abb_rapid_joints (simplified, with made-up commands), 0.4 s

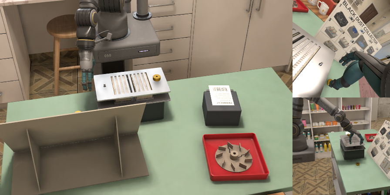R joints 17 8 -5 121 13 16 -17, 472 -142 931, -2 0 -100, 96 -28 -1, 58, tips 12 4 104, 20 74 105, 5 74 105. Torso joints 512. Base. Camera 1567 -180 1748, -75 16 -64, 22 98 0
MoveAbsJ [17.2,7.9,-4.8,120.7,13.0,15.7,-16.9], v10, fine, tool0;
g_MoveTo 57.6;
Set_thumb [12.5,4.0,104.3];
Set_index [20.0,74.2,105.1];
Set_middle [5.0,74.1,105.0];
Set_torso [512.4];
Set_base [0.0,0.0,0.0];

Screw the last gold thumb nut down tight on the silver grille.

MoveAbsJ [50.8,23.8,17.8,108.4,42.5,33.4,-87.2], v400, fine, tool0;
g_MoveTo 57.8;
Set_thumb [11.9,4.0,104.3];
Set_index [20.1,74.5,104.9];
Set_middle [4.9,74.6,105.1];
Set_base [-0.1,0.0,0.0];
